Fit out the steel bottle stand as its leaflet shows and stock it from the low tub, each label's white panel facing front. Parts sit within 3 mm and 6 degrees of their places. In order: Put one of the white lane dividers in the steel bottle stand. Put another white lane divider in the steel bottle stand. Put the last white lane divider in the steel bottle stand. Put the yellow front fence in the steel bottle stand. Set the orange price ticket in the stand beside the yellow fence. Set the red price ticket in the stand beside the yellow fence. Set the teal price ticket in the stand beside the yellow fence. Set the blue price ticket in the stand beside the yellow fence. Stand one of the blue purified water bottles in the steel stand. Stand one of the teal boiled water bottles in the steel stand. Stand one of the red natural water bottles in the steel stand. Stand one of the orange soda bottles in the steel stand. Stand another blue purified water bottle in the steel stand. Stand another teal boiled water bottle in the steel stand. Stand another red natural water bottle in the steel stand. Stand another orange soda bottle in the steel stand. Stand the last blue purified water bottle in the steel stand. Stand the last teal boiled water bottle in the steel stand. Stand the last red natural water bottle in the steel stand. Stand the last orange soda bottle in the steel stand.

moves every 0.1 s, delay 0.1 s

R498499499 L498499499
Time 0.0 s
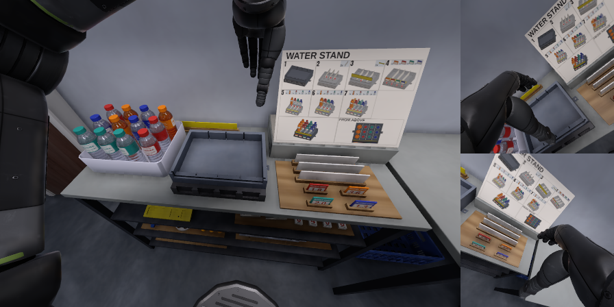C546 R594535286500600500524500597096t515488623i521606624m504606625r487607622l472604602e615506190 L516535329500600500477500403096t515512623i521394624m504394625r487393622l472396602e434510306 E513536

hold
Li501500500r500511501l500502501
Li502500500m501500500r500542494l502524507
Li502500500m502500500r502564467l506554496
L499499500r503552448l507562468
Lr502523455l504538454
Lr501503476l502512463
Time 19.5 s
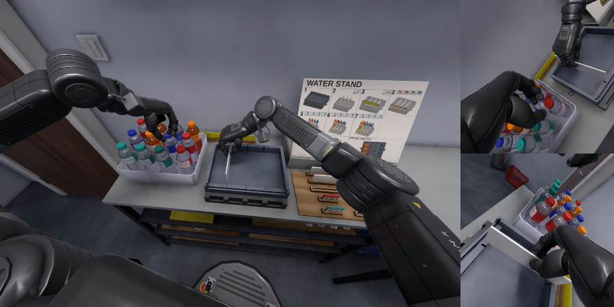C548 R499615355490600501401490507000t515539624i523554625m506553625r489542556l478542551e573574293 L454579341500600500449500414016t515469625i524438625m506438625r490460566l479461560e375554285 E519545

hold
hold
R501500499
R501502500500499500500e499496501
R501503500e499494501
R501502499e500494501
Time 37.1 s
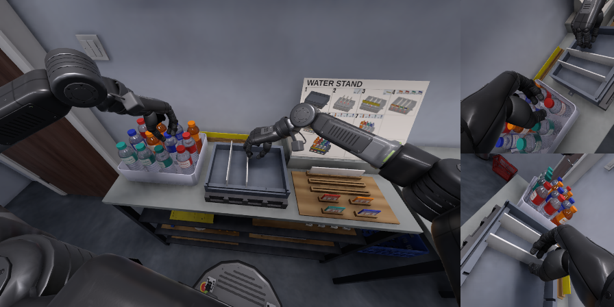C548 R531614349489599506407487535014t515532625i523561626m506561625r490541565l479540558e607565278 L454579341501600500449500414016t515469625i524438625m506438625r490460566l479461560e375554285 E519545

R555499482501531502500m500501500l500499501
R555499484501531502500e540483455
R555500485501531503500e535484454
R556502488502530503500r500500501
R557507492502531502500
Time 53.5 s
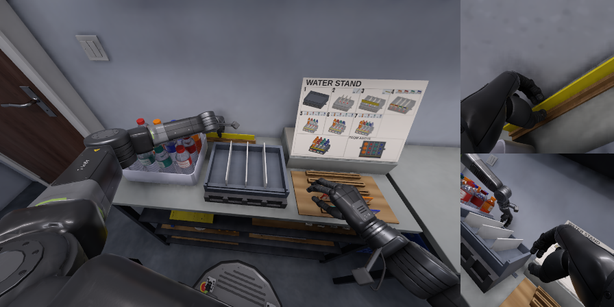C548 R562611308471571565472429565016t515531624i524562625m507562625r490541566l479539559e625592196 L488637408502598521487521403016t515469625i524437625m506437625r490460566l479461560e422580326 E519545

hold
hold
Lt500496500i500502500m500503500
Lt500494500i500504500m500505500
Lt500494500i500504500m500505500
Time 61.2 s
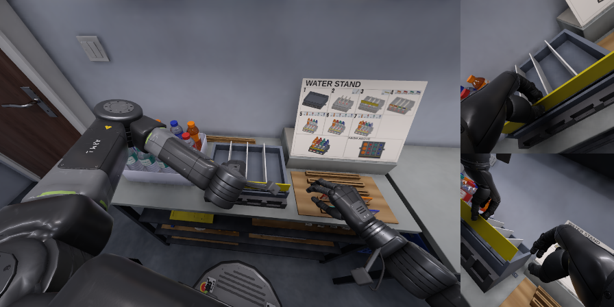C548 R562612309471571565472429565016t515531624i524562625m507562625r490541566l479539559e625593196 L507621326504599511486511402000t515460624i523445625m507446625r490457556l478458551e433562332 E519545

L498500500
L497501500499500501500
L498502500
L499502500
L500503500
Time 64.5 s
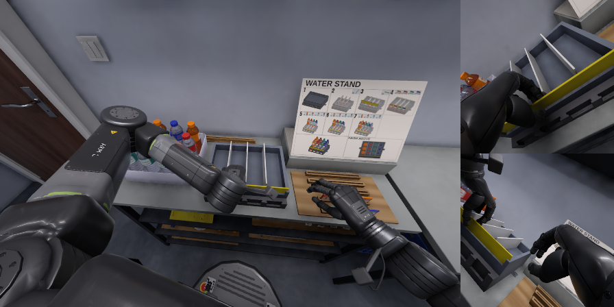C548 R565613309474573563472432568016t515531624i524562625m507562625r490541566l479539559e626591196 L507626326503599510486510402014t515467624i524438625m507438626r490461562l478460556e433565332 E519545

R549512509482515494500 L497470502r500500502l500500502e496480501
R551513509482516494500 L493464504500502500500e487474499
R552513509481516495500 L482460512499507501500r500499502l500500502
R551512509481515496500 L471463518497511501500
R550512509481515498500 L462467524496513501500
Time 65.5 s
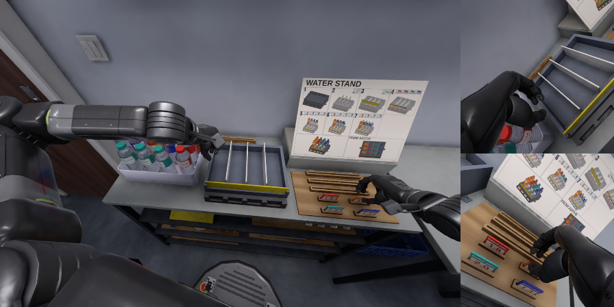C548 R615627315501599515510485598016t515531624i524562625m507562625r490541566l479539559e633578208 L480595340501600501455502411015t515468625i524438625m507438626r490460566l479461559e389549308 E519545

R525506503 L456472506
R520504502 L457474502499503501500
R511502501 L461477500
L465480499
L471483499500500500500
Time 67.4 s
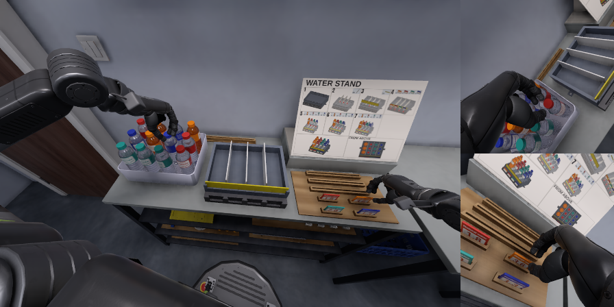C548 R623629316502599514511486598016t515531624i524562625m507562625r490541566l479539559e633578209 L454579341500600500449500414015t515468625i524438625m507438626r490460566l479461559e374553285 E519545

R500520504499500500500
R501518503
R500511502
hold
R500499500
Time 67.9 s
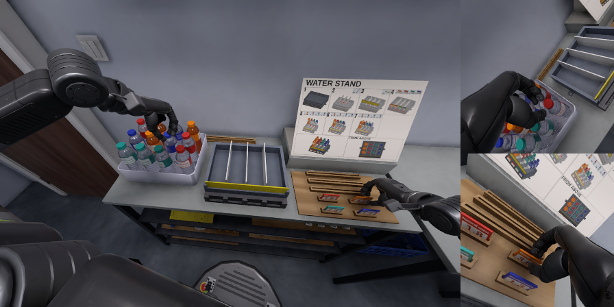C548 R623637317502599513511487599016t515531624i524562625m507562625r490541566l479539559e632582210 L454579341500600500449500414015t515468625i524438625m507438626r490460566l479461559e374553285 E519545

Rt500503500i500498500m500498500
Rt500505500i500496500m500495500
Ri500496500
Rt500504500i500495500m500495500
Rt500504500i500495500m500495500
Rt500504500i500495500m500495500
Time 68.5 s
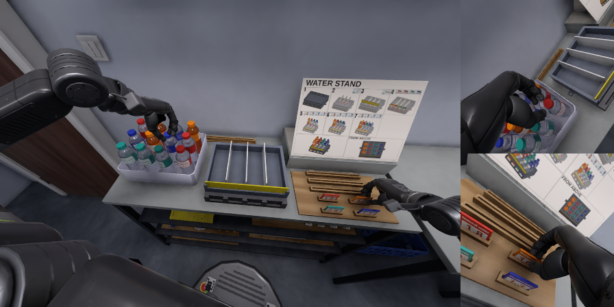C548 R623637317502599513511487598005t515537624i524557625m507556625r490541566l479539559e632582210 L454579341500600500449500414015t515468625i524438625m507438626r490460566l479461559e374553285 E519545

Rt500504500i500495500m500495500
Rt500503499i499499499m499499499
Rt501509496i498497498m499497497r500500498l500501498
Rt502515494i498495497m499495496r500500497l501500497
R500499500l501500497
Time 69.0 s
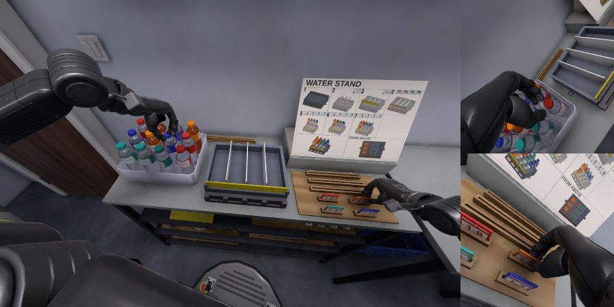C548 R623637317502599513511487599000t515539624i523554625m506554625r490541564l479539558e632582210 L454579341500600500449500414015t515468625i524438625m507438626r490460566l479461559e374553285 E519545

R500495500i499494498r500500497l501500497
R500491500t501512496r500500497
R500488500l500500498
R500487500r499500497l500500498
R500481500
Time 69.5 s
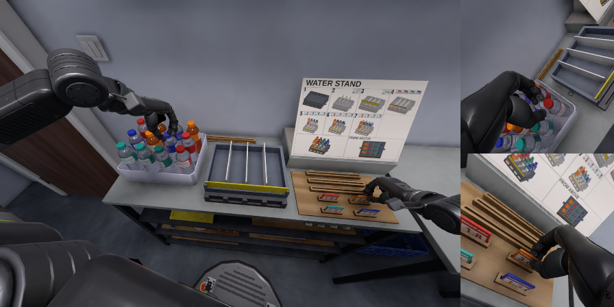C548 R623633317502599513511486598000t515539624i524554625m506554625r491540561l479539555e633580210 L454579341500600500449500414015t515468625i524438625m507438626r490460566l479461559e374553285 E519545

R498474500r500501497l500501498
R487469499
R474470497
R459480495r500501498l500501499
R449491494501500500500
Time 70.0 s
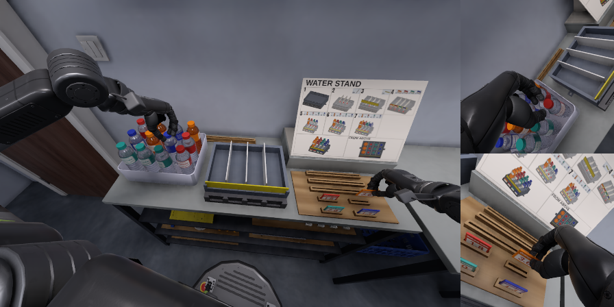C548 R614620316502599514511486598000t515539624i524554625m506554625r490542557l479540552e633578211 L454579341500600500449500414015t515468625i524438625m507438626r490460566l479461559e374553285 E519545

R443499494
R442500493502500501500r499501499l500501499
R443500493502500501500
R443500493503499501500e489525522
R442500493e485529527
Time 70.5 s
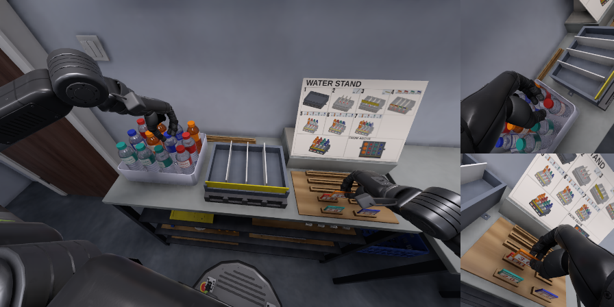C548 R585619313501598517511483598000t515539624i524554625m506554625r490543556l478542551e630589219 L454579341500600500449500414015t515468625i524438625m507438626r490460566l479461559e374553285 E519545

R443500493502500501500e481532531
R444500495502500501500e475535536
R444500496502500500500e469535539
R443500499502500500500e463534542 L501499501
R442501501502500501500e458531542
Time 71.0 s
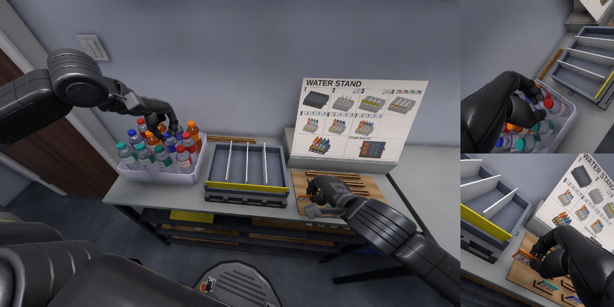C548 R556620311500598521511479597000t515539624i524554625m506554625r490543556l478542551e616606237 L454579342500600500449500414015t515468625i524438625m507438626r490460566l479461559e374553285 E519545

R443502503502500501500e454528542
R443501505502500501500e451524540
R443501505502500500500e449519537
R444501505503500500500e449514532
R445501505503500501500e449511528
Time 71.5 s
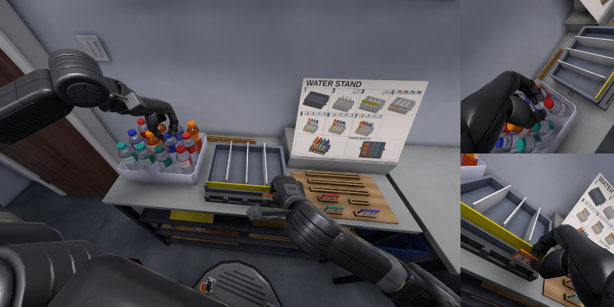C548 R527621313500597525511475596000t515539624i524554625m506554625r490543556l478542551e592617256 L454580342500600500449500414015t515468625i524438625m507438626r490460566l479461559e375553285 E519545

R444502505503500501500e448509525
R446501505e449505522
R448501505502499501500e452502518
R453501505e459497517
R458503504e468489520
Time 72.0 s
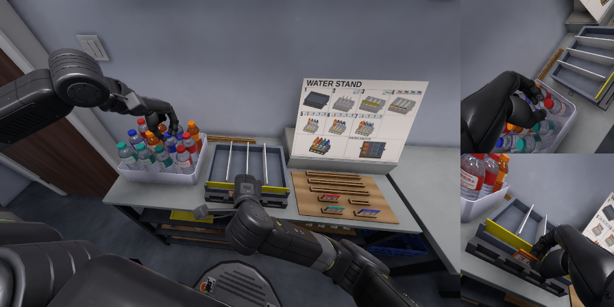C548 R500621316498596529511472595000t515539624i524554625m506554625r490543556l478542551e568619267 L454579341500600500449500414015t515468625i524438625m507438626r490460566l479461559e375553285 E519545

R467506504e479485520
R476511505e487486516
R485513505e492493508
R492511503
R497506501
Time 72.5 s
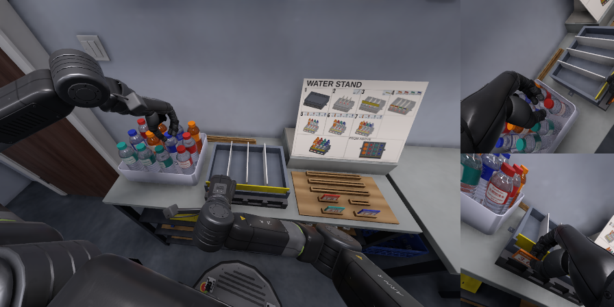C548 R489627319498596529511471595000t515539624i524554625m506554625r490543556l478542551e561614273 L454580342500600500449500414015t515468625i524438625m507438626r490460566l479461559e375553285 E519545

hold
hold
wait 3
R502499500
hold
hold
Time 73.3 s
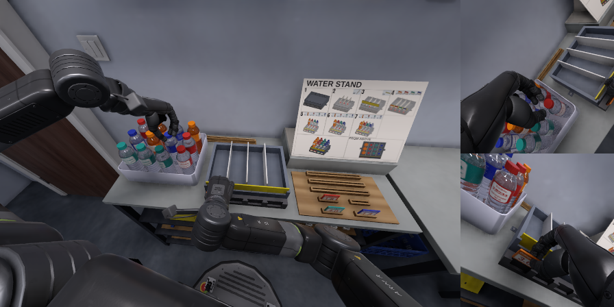C548 R488627319498596529511472595000t515539624i524554625m506554625r490543556l478542551e562615273 L454579342500600500449500414015t515468625i524438625m507438626r490460566l479461559e375553285 E519545

hold
R502500501501501503500
R502501501502502505500
R503504500502502506500
R503505500501501506500
R503505501e507500499
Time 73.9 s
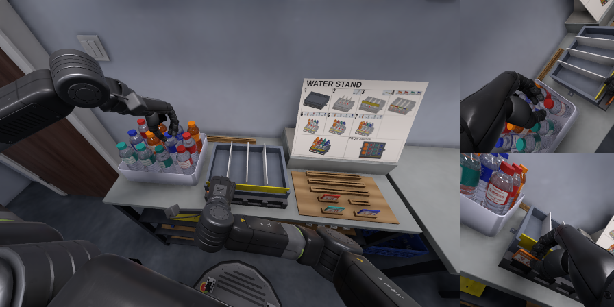C548 R489628319493595531515470594000t515539624i524554625m506554625r490543556l478542551e564617270 L454579342500600500449500414015t515468625i524438625m507438626r490460566l479461559e375553285 E519545

R502502502e506495505
R504501502e505495505
R505500501t500512496m500495498
R505500500
R504500500501500500500
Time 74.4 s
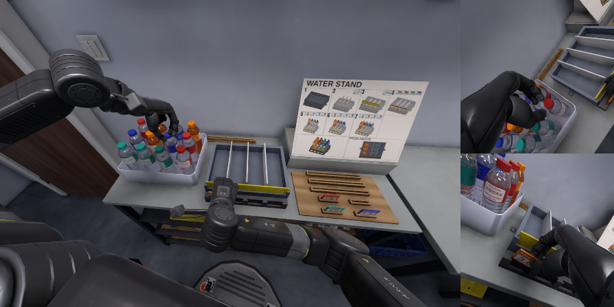C548 R490630320491595531516471594000t514539624i524554625m507554625r490543556l478542551e567615271 L454579342500600500449500414015t515468625i524438625m507438626r490460566l479461559e375553285 E519545

R502501500502500499500
R500503501504500497500
R498504501506499494500
R496504501508499491500
R496505500510499491500e491503499 L501499500
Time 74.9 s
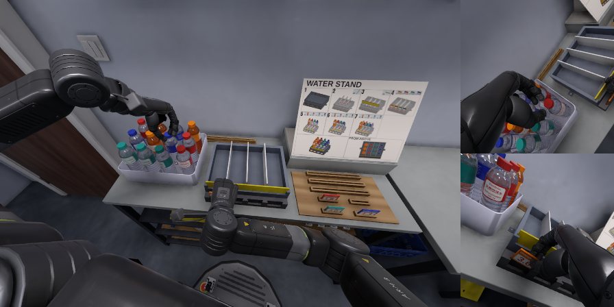C548 R490631320496593537513464592000t514539624i524554625m507554625r490543556l478542551e565615272 L454579342500600500449500414015t515468625i524438625m507438626r490460566l479461559e375553286 E519545

R497507499511500493500e492509492
R499508499511500496500e496512487
R500507499510500498500e498511487
R501507500508500499500e500509489
R501506500506500500500t501511496i498492497m499493497e500508491
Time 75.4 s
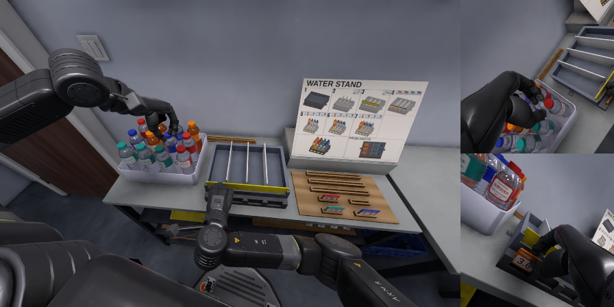C548 R489634321504585553509447584000t514540624i524555626m507555626r490543556l478542551e563620267 L454579342500600500449500414015t515468625i524438625m507438626r490460566l479461559e375553286 E519545

Re500505494
hold
R501500501
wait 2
Rt500505498i499496498m499496498
Rt500499500i500499500m500499500
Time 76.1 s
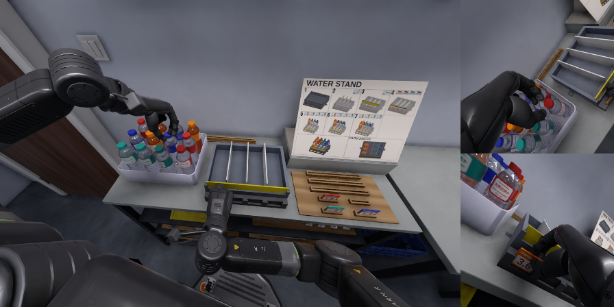C548 R489635321504583556509444582000t514540624i523555626m507555626r490543556l478542551e563621265 L454579342500600500449500414015t515468625i524438625m507438626r490460566l479461559e375553286 E519545

Ri500501500m500501500
Rt500499500i500502500m500502500
Rt500498500i500502500m500503500
Rt500497500i500503500m500504500
Rt500496500i500503500m500506500
hold
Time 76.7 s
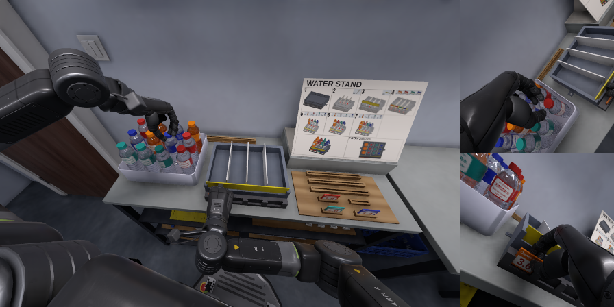C548 R489635321504583556509444582006t514536624i524559626m506556625r490543556l478542551e564621265 L454579342500600500449500414015t515468625i524438625m507438626r490460566l479461559e375553286 E519545

Rt501500500m501507501
Rt500501500m501507502
Rm501507502
R501499500500500500500m501507503e498504495
R501498499m501507503e497506492
R501497498m500507503e497507491
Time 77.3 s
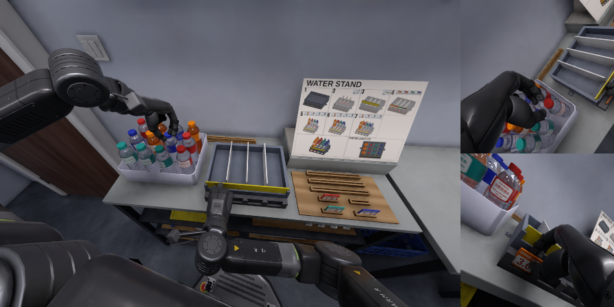C548 R489635320504583556509444582011t514535624i524560626m507561626r490543556l478542551e563622263 L454579342500600500449500414015t515468625i524438625m507438626r490460566l479461559e375553286 E519545

R501491497m500506502e496507491
R502483496e494508490
R510475495m500502500e500505492
R524472494498500500500t500499501m500497499r500500503l500498504
R539476493496500500500t501498500m499496498r500499504l500499503
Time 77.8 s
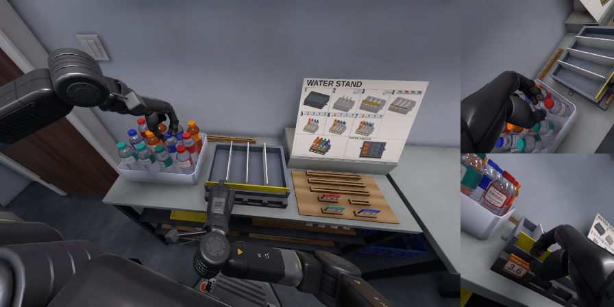C548 R495625317504584555509445583013t514535624i524560626m507564627r490542557l478541553e564625259 L454579342500600500449500414015t515468625i524438625m507438626r490460566l479461559e375553286 E519545

R551485493494500500500m499496499r500498507l501498506e539496494
R556493494492500501500t501499500r500499504e546494490
R558496495491501501500r500501503l500500503e548492487
R558497495490501500500t500499501i500501500r500500502l500500502e547490484
R558498494490500500500t500499500r500500502e548487481
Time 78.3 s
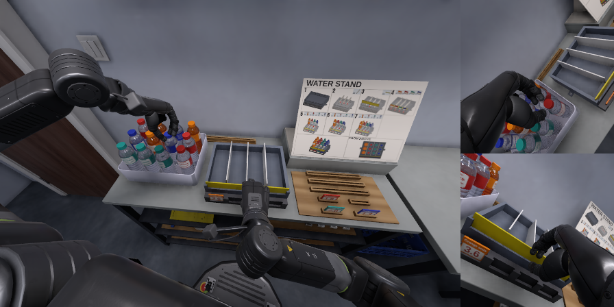C548 R519622314503590543509457590013t515533624i524561626m506561626r490542563l478540557e586621253 L454579342500600500449500414015t515468625i524438625m507438626r490460566l479461559e375553285 E519545

R557498494491500500500l501499502e549483478
R557498494491500500500r500500501e549479476
R558497495491501501500r500499501e549474473
R558499497491501501500
R558500500491500501500r500499501
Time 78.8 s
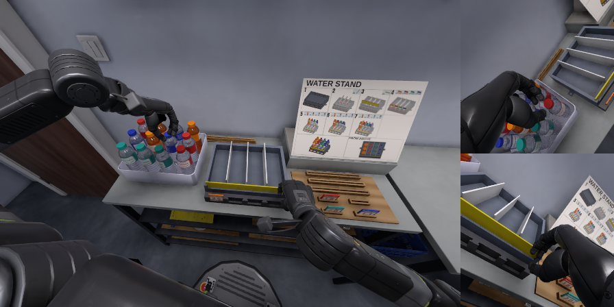C548 R551622311502596527510473596014t515532624i524561626m506561626r490540565l479539559e611610240 L454579342500600500449500414015t515468625i524438625m507438626r490460566l479461559e374553285 E519545

R558503503490500500500
R557505507491500500500t500499500m500501499
R556508511492501501500
R553510513495501501500
R549510513
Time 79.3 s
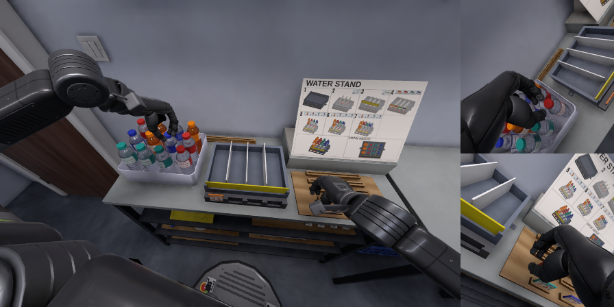C548 R576625314501599514511485598015t515532624i524561626m506562625r490540566l479539559e626595226 L454579342500600500449500414015t515468625i524438625m507438626r490460566l479461559e374553285 E519545

R542509511i500501499e512481483
R536507510
R529506508
R524505507
R516503504
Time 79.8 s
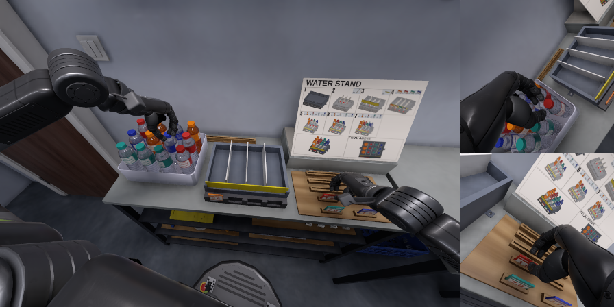C548 R594629319501599514511486598016t515532624i524562625m506562625r490540566l479539559e630588220 L454579342500600500449500414015t515468625i524438625m507438626r490460566l479461559e374553285 E519545

R508501502
hold
hold
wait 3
R499500500
hold
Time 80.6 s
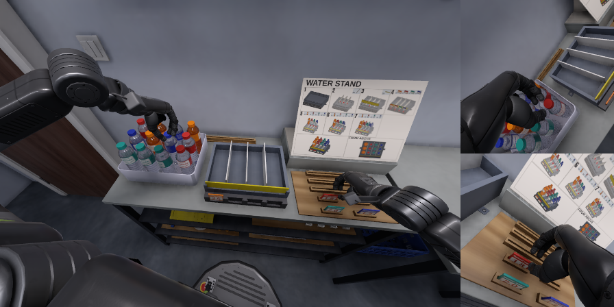C548 R595629319502599514511486598016t515532624i524562625m506562625r490540566l479539559e630588219 L454579342500600500449500414015t515468625i524438625m507438626r490460566l479461559e374553285 E519545

hold
hold
R500507501499499500500
R501514502
R501519502
R501517503
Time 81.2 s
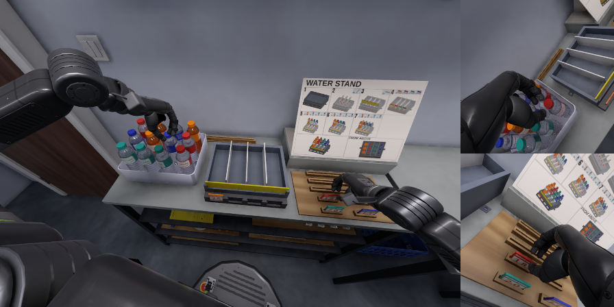C548 R595634320501599513510487599016t515532624i524562625m506562625r490540566l479539559e629589220 L454579342500600500449500414015t515468625i524438625m507438626r490460566l479461559e374553285 E519545

R500511501
hold
R500500500
Rt500502500i500499500m500498500
Rt500504500i500497500m500496500
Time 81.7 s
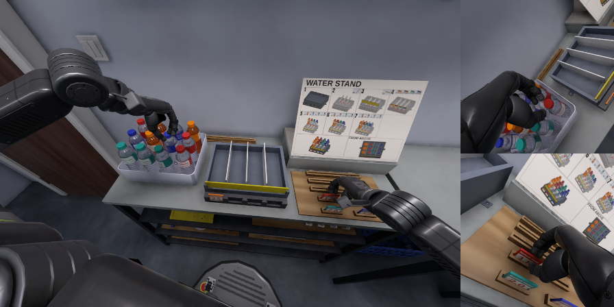C548 R595637320502599514510486599015t515532624i524562625m506562625r490540566l479539559e629591220 L454579342500600500449500414015t515468625i524438625m507438626r490460566l479461559e374553285 E519545

hold
Rt500504500i500497500m500496500
Rt500504500i500497500m500496500
Ri500497500m500496500
Rt500504500i500496500m500496500
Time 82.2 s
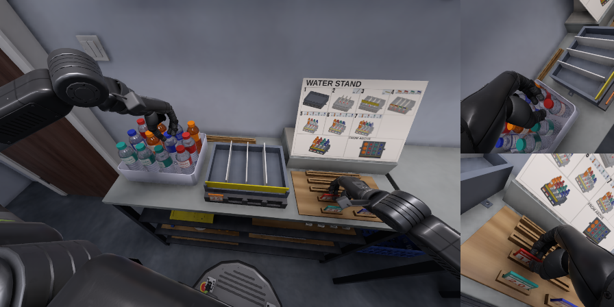C548 R595637320501599513510486599004t515538624i524558625m506556625r490540566l479539559e629591220 L454579342500600500449500414015t515468625i524438625m507438626r490460566l479461559e374553285 E519545

Rt500504500i500496500m500496500
Rt500499500i500496500m500501500
Rt500501499i500499500m500499499
Rt501507498i499499499m500497498r500500499
Rt501513496i499497499m500494498r500500497l500500498
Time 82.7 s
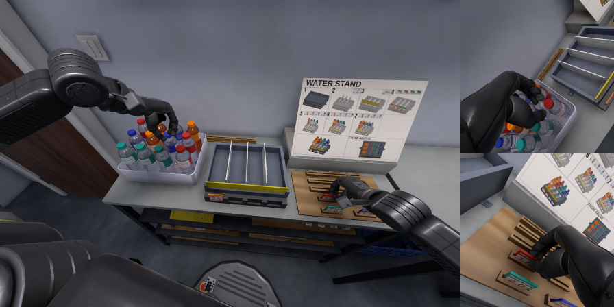C548 R595637320501599513510486599002t515538624i524555625m506555625r490540566l479539559e629591220 L454579342500600500449500414015t515468625i524438625m507438626r490460566l479461559e374553285 E519545

R501499500t502516495i499495498m500493497l501500497
R501495500t501514495i499494498r500500497
R501491500i499493497m499492496r500500497l501501497
R500488500
R500487500r500500497l500500498
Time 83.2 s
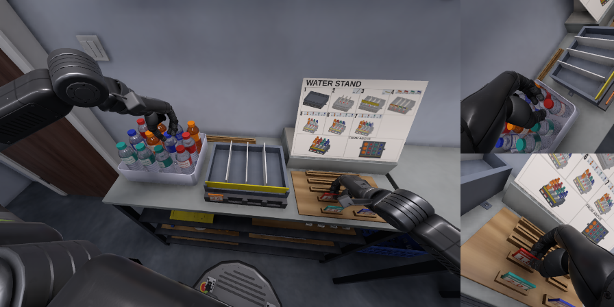C548 R595633320501599514510486599000t515540624i524554625m506554625r490540561l479540555e629590220 L454579342500600500449500414015t515468625i524438625m507438626r490460566l479461559e374553285 E519545

R500481500i498494498r500501497l500500498
R498473500
R488468497r500501497l500501498
R475470492
R460481488502500500500
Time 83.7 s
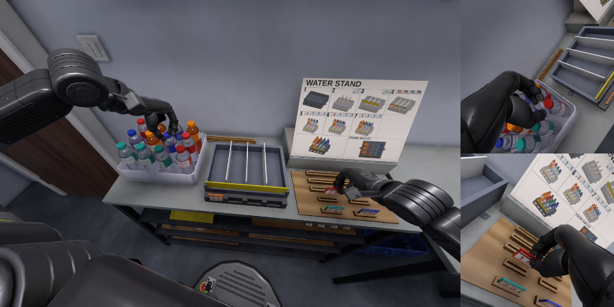C548 R590622319501599514510486599000t515540624i523555625m506554625r490541557l479540552e630587222 L454579342500600500449500414015t515468625i524438625m507438626r490460566l479461559e374553285 E519545

R450492485503500501500r500501499l500501499
R445499483503500501500e486522519
R444500484503500501500e482525525
R443500487503500501500r499501499l500501499
R443501491503500501500
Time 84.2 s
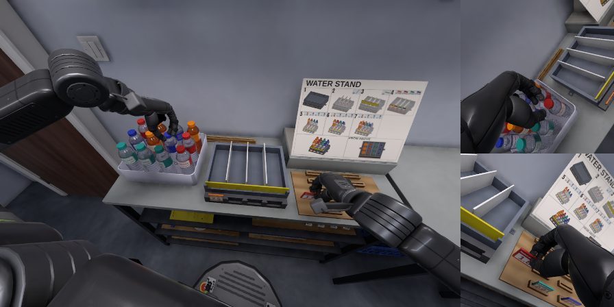C548 R563620312500598519511481598000t515540624i523555625m506554625r490542556l478541551e622599233 L454579342500600500449500414015t515468625i524438625m507438626r490460566l479461559e374553285 E519545

R443501497503500501500
R442502501503500501500
R443502504503500501500
R444502505503500500500e451520536
R444502505503500501500e451515534
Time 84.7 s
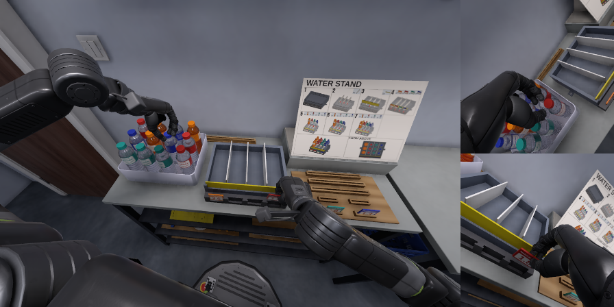C548 R531621313499597525511475596000t515540624i523555625m506554625r489542556l478542551e600614252 L454579342500600500449500414015t515468625i524438625m507438626r490460566l479461559e375553285 E519545

R446502505504500501500e452512529
R452503504503500501500e455510523
R458503504e460507517
R467506504501500500500e470505511
R474511505
